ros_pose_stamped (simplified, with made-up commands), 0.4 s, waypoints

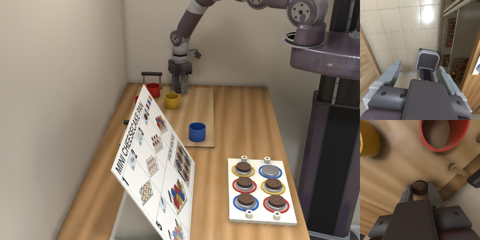R -82 -660 882, 0 0 -100, -45 -89 0, 41. L 441 211 1094, 0 0 -100, 0 -100 0, 94. Base. Camera 1437 -150 1594, -84 -28 -47, -32 95 0
right_pose: {position: {x: -0.0824, y: -0.6599, z: 0.8823}, orientation: {x: -0.973, y: 0.232, z: -0.002, w: 0.001}}
right_gripper: {position: 0.0407}
left_pose: {position: {x: 0.4406, y: 0.2115, z: 1.0937}, orientation: {x: -1.000, y: 0.000, z: 0.001, w: 0.001}}
left_gripper: {position: 0.0940}
base: {forward: 0.0000, left: 0.0000, turn_left: 0.000}

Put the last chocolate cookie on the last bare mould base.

right_pose: {position: {x: -0.0805, y: -0.6586, z: 0.9012}, orientation: {x: -0.973, y: 0.232, z: -0.002, w: 0.001}}
right_gripper: {position: 0.0383}
left_pose: {position: {x: 0.4407, y: 0.2114, z: 1.0937}, orientation: {x: -1.000, y: 0.000, z: 0.001, w: 0.000}}
base: {forward: -0.0001, left: 0.0001, turn_left: 0.000}
